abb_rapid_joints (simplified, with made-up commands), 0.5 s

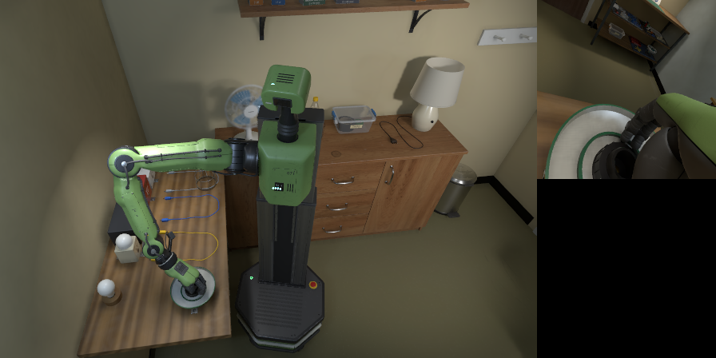R joints -56 116 112 17 52, 355 -300 62, 4 -1 -100, 27 96 0, 61, tips 15 9 124, 24 84 126, 6 84 126, -10 40 66. Torso joints 763. Base. Camera 886 45 1120, -72 -9 -68, -13 99 0
MoveAbsJ [-56.3,116.1,112.3,17.4,51.5], v10, fine, tool0;
g_MoveTo 60.6;
Set_thumb [15.0,8.9,124.2];
Set_index [23.8,84.5,125.5];
Set_middle [6.5,84.5,125.6];
Set_ring [-9.9,40.4,65.8];
Set_torso [763.1];
Set_base [0.0,0.0,0.0];

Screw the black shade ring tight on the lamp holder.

MoveAbsJ [-58.8,120.0,110.7,23.0,26.6], v50, fine, tool0;
g_MoveTo 38.8;
Set_thumb [15.2,23.9,123.3];
Set_index [22.8,75.9,125.6];
Set_middle [6.4,75.6,124.8];
Set_ring [-9.9,40.4,63.8];
